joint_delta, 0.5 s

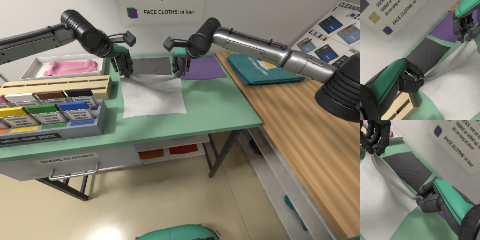R joints 97 36 -86 81 66 -55 37, 682 -109 888, 4 7 -100, 97 25 6, 0, tips 16 47 121, 23 59 126, 4 56 124, -12 52 122, -28 54 109. L joints 102 33 -90 80 68 -55 39, 684 88 904, 5 -6 -100, -96 26 -6, 0, tips 16 -44 122, 22 -57 125, 5 -55 124, -13 -51 122, -27 -53 109. Torso joints 179. Base. Head -10 38. Camera 173 -15 1218, 63 -14 -76, -17 -98 4

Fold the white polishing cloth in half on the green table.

R496503498509517467503500t502519490i498482493m501494497r500500500l500499500 L493503499508523473487500t503477488i498515494m500507497r500500500l500499500 B500500500 E499500
